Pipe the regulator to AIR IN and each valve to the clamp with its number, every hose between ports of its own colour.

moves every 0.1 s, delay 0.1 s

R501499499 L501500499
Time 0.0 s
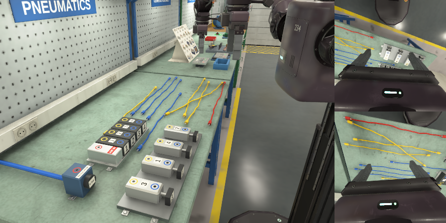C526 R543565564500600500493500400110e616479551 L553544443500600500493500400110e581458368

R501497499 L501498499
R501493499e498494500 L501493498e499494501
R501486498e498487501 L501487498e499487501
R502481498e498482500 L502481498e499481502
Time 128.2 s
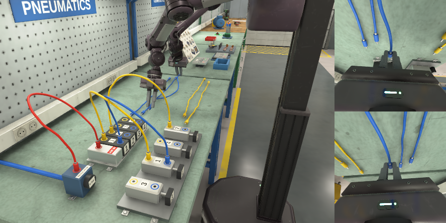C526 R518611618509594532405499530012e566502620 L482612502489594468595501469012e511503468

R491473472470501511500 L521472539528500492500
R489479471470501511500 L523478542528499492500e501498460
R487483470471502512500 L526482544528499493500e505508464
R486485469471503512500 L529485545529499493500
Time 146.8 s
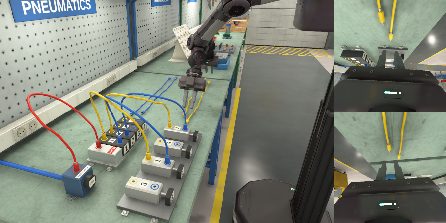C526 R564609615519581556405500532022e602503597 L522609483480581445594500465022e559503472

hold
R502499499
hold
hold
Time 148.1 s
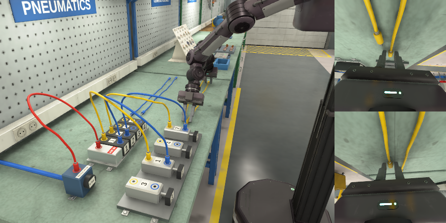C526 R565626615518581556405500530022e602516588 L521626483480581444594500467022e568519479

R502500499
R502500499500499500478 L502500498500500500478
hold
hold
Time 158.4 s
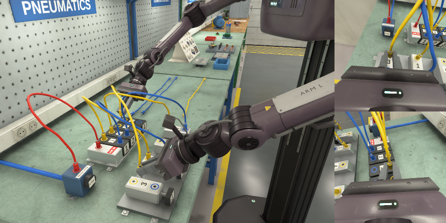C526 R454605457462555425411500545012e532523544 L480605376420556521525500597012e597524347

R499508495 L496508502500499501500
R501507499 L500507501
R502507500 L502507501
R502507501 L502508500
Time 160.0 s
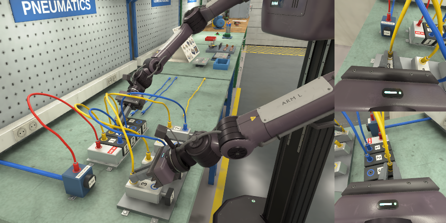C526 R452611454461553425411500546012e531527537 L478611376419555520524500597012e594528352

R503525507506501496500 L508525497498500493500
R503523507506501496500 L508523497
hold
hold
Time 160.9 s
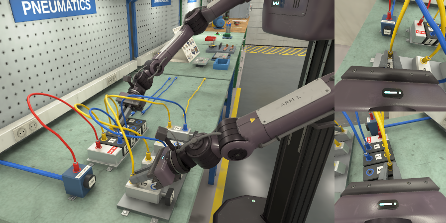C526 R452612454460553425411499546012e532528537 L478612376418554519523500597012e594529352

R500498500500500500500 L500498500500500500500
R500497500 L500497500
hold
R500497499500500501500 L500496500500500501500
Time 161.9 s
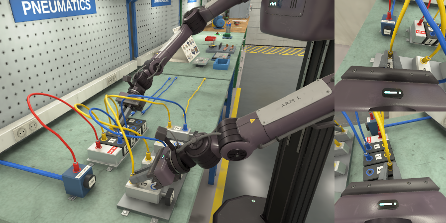C526 R452612454461553425411500546012e532527539 L478612376419555520523500597012e595528351

hold
hold
hold
hold
R502498500500500500510 L502499500500500500510
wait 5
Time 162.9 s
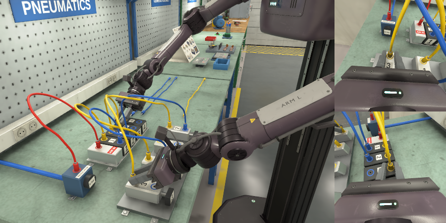C526 R453612454461553425411500546022e532527539 L478612376418555520523500597022e595528351

R502500503 L503499500
R504496508 L509494499
R509490516501499500500 L519489498499500499500
R518482525504498499500 L535482502496503497500
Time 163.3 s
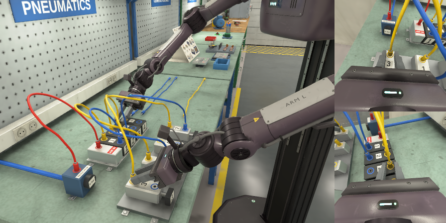C526 R454610457461554425411500545022e533525543 L481609376419555519523500597022e599526348

R524477532508497499500 L549478508493506495500
R528477534513495498500 L556478516489509492500
R530480532516493496500 L558481525486512488500
R529484529518491495500 L557485533485515486500
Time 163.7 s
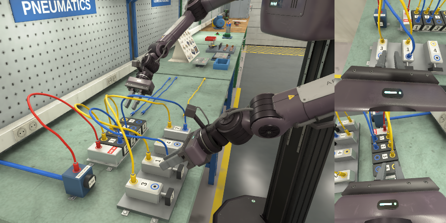C526 R465600472468568434408495539022e536511560 L505600383429568519536512592022e612514337

R529487528520489495500 L555488538484516485500
R530490529521488494500 L553491542485517484500
R531491530521488494500 L551492546486518483500
R532493531521487494500 L548494550486519482500e459503511
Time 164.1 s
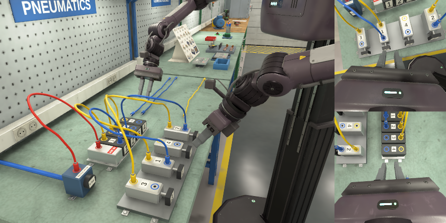C526 R478596485483587453402493521022e538501565 L528596401452586517562519576022e611510336

R532496532521486493500 L542496553487519482500e442507522
R531500532520486493500 L533499553488518483500
R527502528517487493500 L524501550490516485500
R520503520512490495500 L515502538493511489500
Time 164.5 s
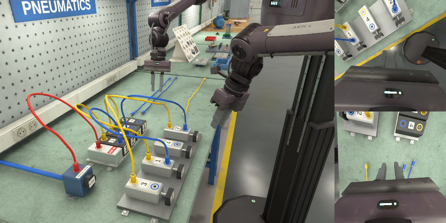C526 R491595498499598478400499499022e537497565 L542595424479597511583512554022e585514348

R514502512508493497500 L509502524496507493500e467500527
R508500504 L505501511e482496514
L503500502500501499500
hold
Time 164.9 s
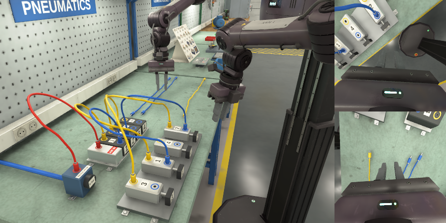C526 R494596502502599485400501493022e536497564 L544596431486599508587509548022e577514355

R501499499
L500499500
hold
R501500501
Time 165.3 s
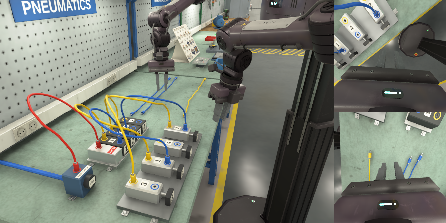C526 R494596502503599485400502493022e536497564 L544596430486599508587508548022e576514355

R502500500 L501499500
R502500499
L501499499
hold
hold
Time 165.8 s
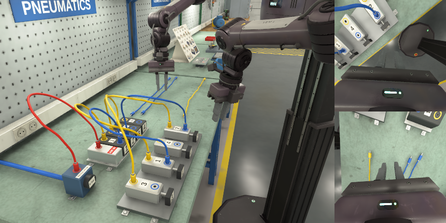C526 R494596502503599485400502493022e536497564 L544596430486599508587508548022e576514355

B501498496
B502492487
B504484474
B505477462
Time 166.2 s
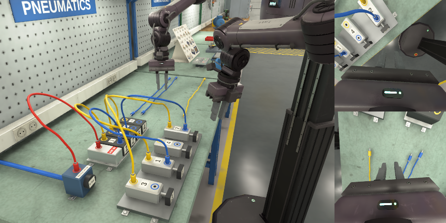C526 R494596509502599486400501497022e538497571 L541596435486599510589508545022e570514360

B507470451
B508464442
B509459434
R502499501500500500500 B509457429
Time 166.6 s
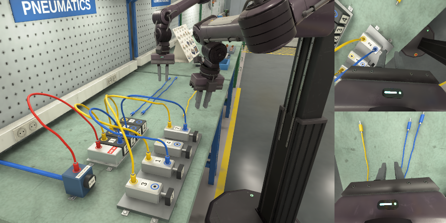C526 R496596545499599485401502515022e550497598 L529596465488599511596508528022e545514385

B509455427
B508455426
B508456427
B508459431
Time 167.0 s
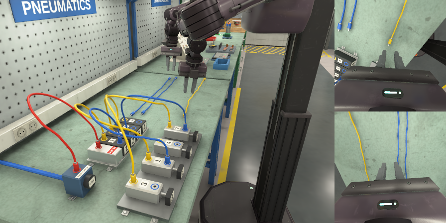C526 R508596591496599485407502537022e573497629 L523596505491599514599508506022e520514423

L502499498500500500500 B508462438
B507467446
B506474456
B505481467
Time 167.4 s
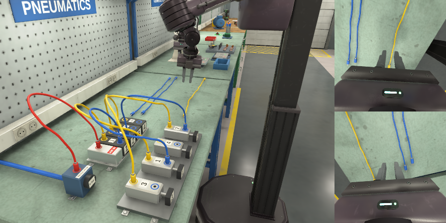C526 R525596622494599486415502552022e594497649 L524596535493599514599508489022e507514455

B503488480
B501495492
hold
hold
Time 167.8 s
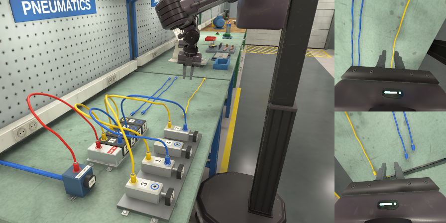C526 R529596628493599487417502555022e599497652 L525596541494599515599508485022e505514461

hold
hold
hold
R499501502503500499500 L494501495496501501500e496492505
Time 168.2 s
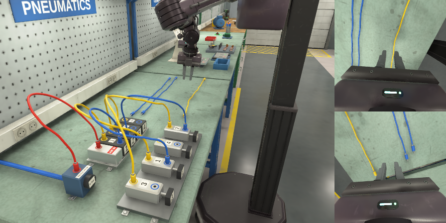C526 R528596628493599487417502555022e599497652 L525596541494599515599508485022e505514462

R495502503506499497500 L484503487492501502500e492482511
R490505505511497494500 L469506478487502503500e489471517
R487508508517496493500 L457510470483504503500e489465521
R485509510520494493500 L450511466482504502500e491461524
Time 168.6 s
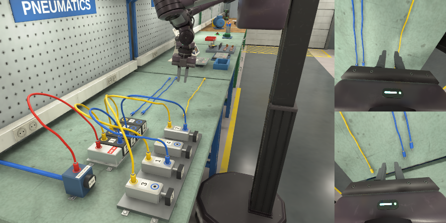C526 R525599631501600503415499552022e588499649 L512599532491600496598508480022e501502469

R486509510522491493500 L446511464482504502500e495469524
R487508509522490492500e448501473 L445508463480504502500e499485526
R487507509522490490500e443497465 L446507463478503502500e503499532
R487507511521491489500e445502458 L448508465477501504500
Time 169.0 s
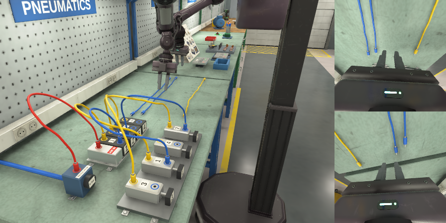C526 R518603636510593536408496538022e567499638 L488603516488594467596503473022e500494480

R487509511519493489500e454512455 L454509470477501504500
R491511507513496492500 L469510480483501503500
R497511503507498495500 L484510489490500503500
R501507501503499498500 L496507495495500502500
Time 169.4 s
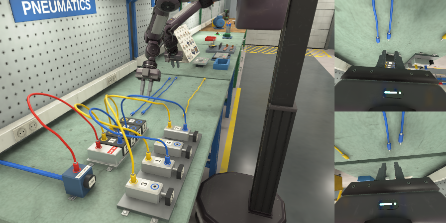C526 R513608640518582555405500531022e553504623 L472608507484582445596500472022e504502495

R502502499501499500500 L502502498
R502499499
hold
hold
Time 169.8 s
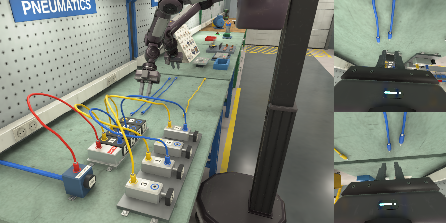C526 R513609640518581556405500530022e553505622 L472608507483581443596500472022e505503496

hold
L502500498
L502500497
R502498498 L502499497
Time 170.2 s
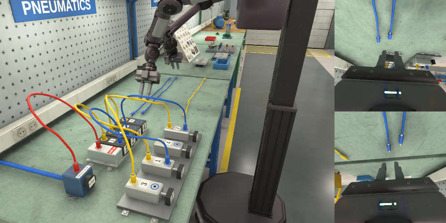C526 R513609640518581556405500530022e553505622 L472609506483581443596500472022e505503496

hold
hold
hold
R501514499 L499514500500502499500
R501528499501501500500 L497529501
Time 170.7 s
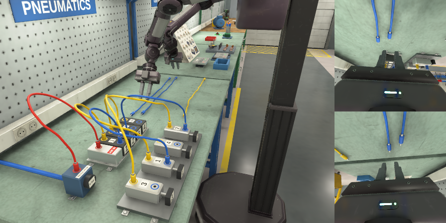C526 R513609639518581556405500530022e552507621 L472609506483581443596500472022e505505497

R501534498 L498535501501502500500
R500531499 L499532501
R501523499 L501523499
R502513499 L502513499e513520507
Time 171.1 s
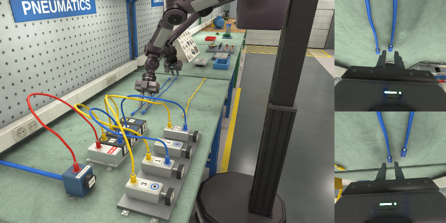C526 R513624639519581556405500531022e551516613 L471624507482581444595500469022e512516502

R502505499 L502505498e508513503
L502501498500500500500e505506503
R501500498500499500478 L501501498500500500477
hold
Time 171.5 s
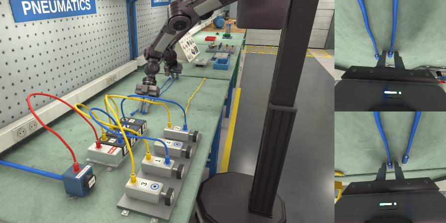C526 R513626639518580556405500531022e551518612 L471626507482581444595500469022e513519502

hold
hold
hold
hold
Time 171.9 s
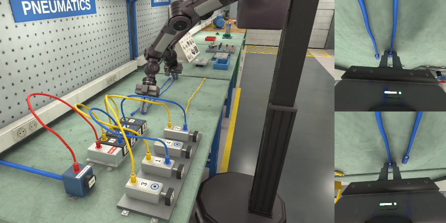C526 R513626639518580557405500530012e551518611 L471626507482581444595500469012e513519503

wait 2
R500492497497500501500 L502493500502500499500
R499483495494500502500 L504484503506500498500
R498469490489501504500 L506470510512500496500
R498460483483501506500 L510460519517500494500e474462456
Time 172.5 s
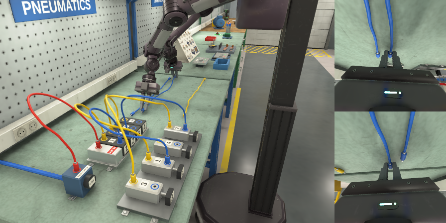C526 R512620637516586549405500531012e553510621 L472620510485586452595500469012e506509494

R496459477477500507500 L515458528523500494500
R493463473473500508500 L520462536527500493500
R491468470471501509500 L523469542528500493500
R490474468470502510500 L526475544529499493500e500498458
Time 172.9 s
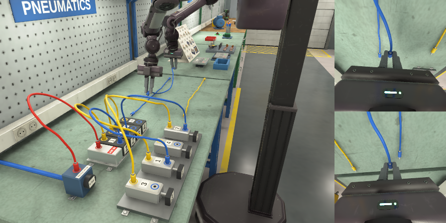C526 R509604626505599513405501531012e567498638 L480604525493599488595503469012e500497472

R488479468470503511500 L529479546529499494500
R487481467471504511500 L533480547529498494500
R487481466472505512500 L540481547530497494500
R487481468473507512500 L545483544530496495500
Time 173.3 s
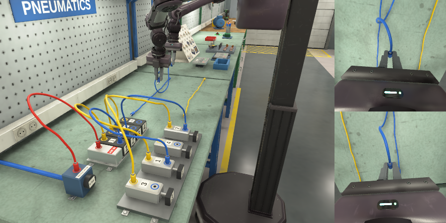C526 R503595612488595470407500537012e579499646 L494595546501595531596508475012e503501455

R487483473475511512500 L552486537529493494500
R488485479477514511500 L557488528528491493500
R490489489481516510500 L557492513525490493500
R493493499485517508500 L553496499520490493500
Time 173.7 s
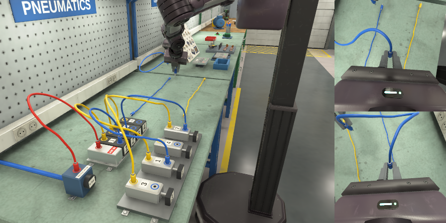C526 R498589603465576445416501554012e592504649 L517589559502575566599507490012e511511441

R496496503490514506500 L540499492514492494500
R498498504495509504500 L524500491509495496500
R498500503498505502500 L512501494504497498500
R499501501499502500500 L504501498501499499500
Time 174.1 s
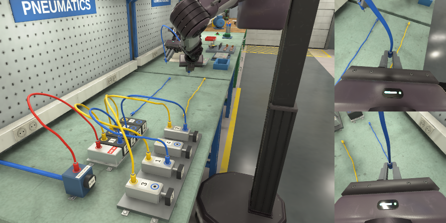C526 R497587605452568444425502566012e598506650 L529589556499564577600501500012e518516432

hold
L500500499
hold
hold
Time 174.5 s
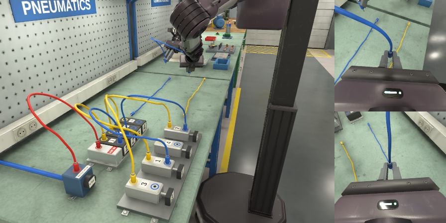C526 R496588605453568444425503567012e598506650 L529589556500564577600501500012e518516432

R502498498 L502499499
R502498498 L502500499
hold
hold
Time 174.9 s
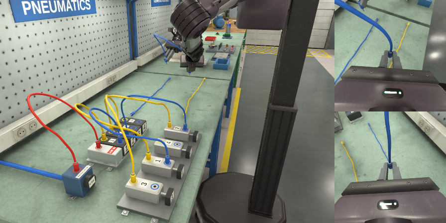C526 R497588605453568444425503567012e598506650 L529589556500564577600501500012e518516432

L501499499
hold
hold
hold
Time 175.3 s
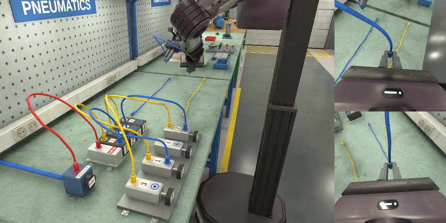C526 R497588605453568444425503567012e598506650 L529589556500564577600501500012e518516432

hold
B499502503
B498506512
B496512525
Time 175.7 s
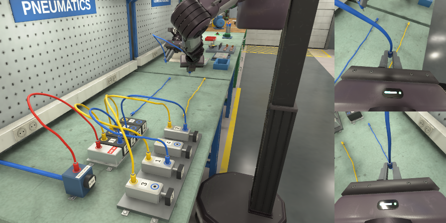C526 R496588603453568443424503565012e597506649 L529589555498564576600501501012e519516430

B494519538
B492525550
R501498495 B490530560
B488533567
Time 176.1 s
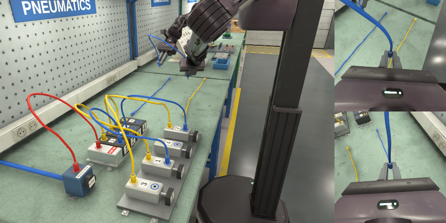C526 R485588574462568437416503554012e578506635 L524589531487564576599501516012e534516406

B487535571
B487536573
B487535572
B488533568
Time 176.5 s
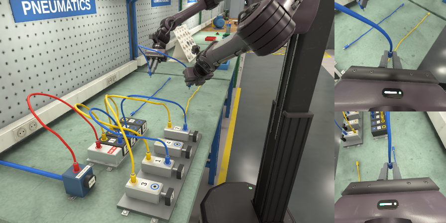C526 R477588528477568430406503534012e554506609 L526589495471564571593501538012e562516376

B490530561
B492525552
B493520541
B495514529
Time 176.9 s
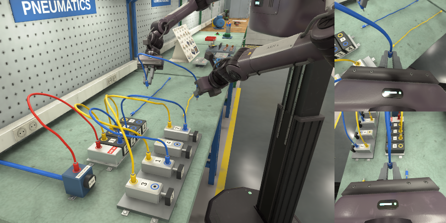C526 R478587493489568428402503518012e541506586 L531589468460564566585500552012e586516358

B498508516
hold
hold
hold
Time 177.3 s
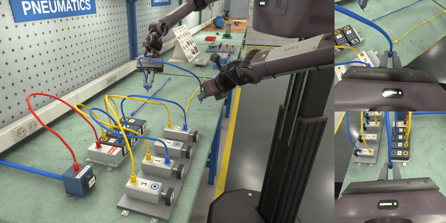C526 R479588488491568427401503515012e539506582 L532589465458564564584501555012e591516355

hold
hold
hold
hold
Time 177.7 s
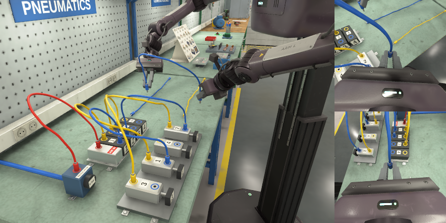C526 R479588488491568427401503515012e539506582 L532589465458564564584501555012e591516355

hold
hold
hold
hold
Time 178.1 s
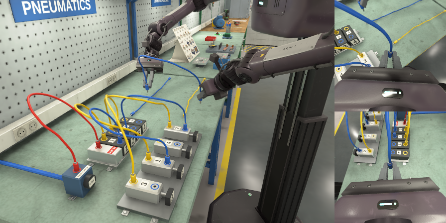C526 R479588488491568427401503515012e539506582 L532589465458564564584501555012e591516355

hold
R503499498 L501498491499499501500
R503499496500499501500 L500496479498497501500
R505499493 L499494464497494501500
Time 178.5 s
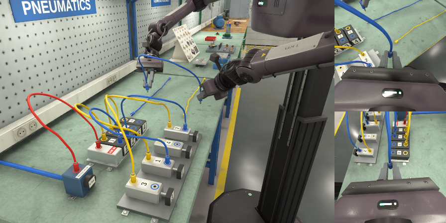C526 R479588488491568427401502514012e539506582 L532588461456565562583502556012e594514354

R506499490499500501500 L498492451496491502500
R506499488500502501500 L495492440496488503500
R505499486501504501500 L493493436498485504500
R504500486501507500500 L490495435500483504500
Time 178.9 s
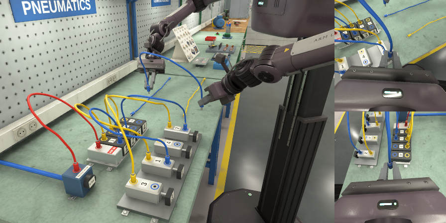C526 R481588483488568428401501517012e539507581 L530585436443566550571508570012e610504347

R502502486501510500500 L486497435502481505500
R500503485501512500500 L483499436504480505500
R498505483501513500500 L480501438506480505500
R496507482499514501500 L478504438506481505500
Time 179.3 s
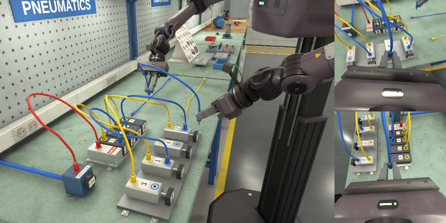C526 R481589476476569432406501534012e538510579 L523585407427559534547507588012e621498346

R494508481497514502500 L477507439506482503500
R493511479496512503500 L475511442505485501500
R491513478495510504500 L475516445504488499500e485505500
R492517480494508505500 L478523452502491497500e481509501
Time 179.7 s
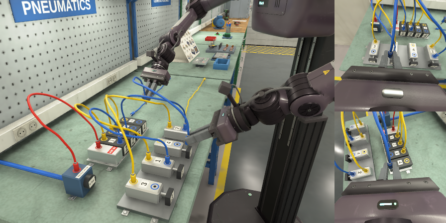C526 R477595466461564434414500551012e537518573 L512590381419555521525501597012e619499346

R494519484495505504500 L482527462500494496500
R497516491497503503500 L490526477499497497500
R499510496 L496519489
R501505500 L500509497
